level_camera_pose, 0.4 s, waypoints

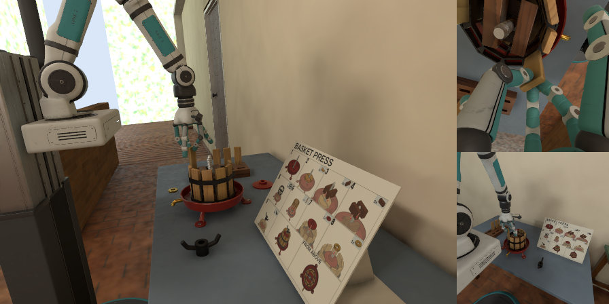R -154 237 997, 1 100 -1, -92 1 39, 9, tips 0 -13 146, 89 -29 145, 7 10 146, -8 10 145, -97 -32 142. Base. Camera 470, -2 26 97, 100 7 0
R462559499501600499408501539009t500500500i500500500m500500500r500500500l500500500 B500500500

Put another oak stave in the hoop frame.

R462570499501600499408501539000t500511494m497491495r502492496l496499498
